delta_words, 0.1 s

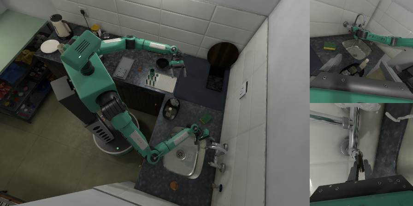R 500 1239 262, 84 42 -35, -48 87 -13, 15. L 233 1048 732, 20 35 -92, -90 -30 -31, 110. Base. Camera 2223, 3 91 42, 100 -4 0

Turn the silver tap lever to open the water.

R right 2 up 2 away 2 tipaway 0 close 15 L right 0 B500500500
